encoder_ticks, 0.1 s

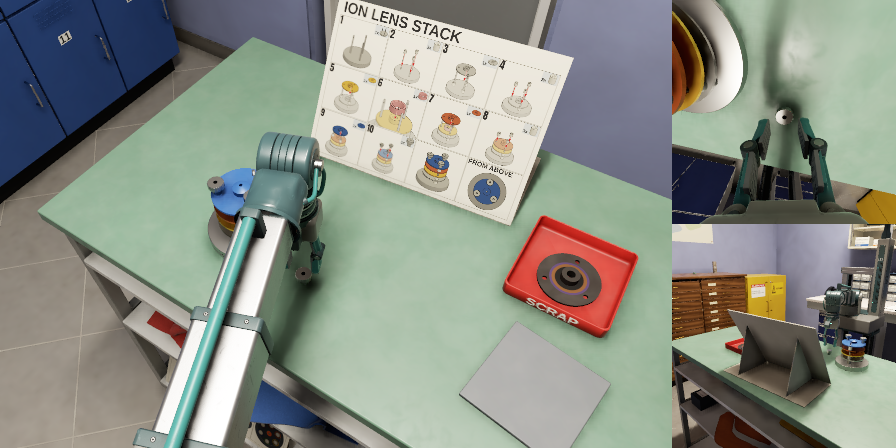R joints -21 97 113 113 0 -97 0, 684 244 64, 0 0 -100, 36 -93 0, 36. Torso joints 574. Camera 273 -124 845, 50 36 -78, 55 -83 -3
1809,3156,113,113,2049,940,2048,36,574

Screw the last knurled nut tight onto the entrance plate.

1809,3131,111,111,2049,965,2048,36,574
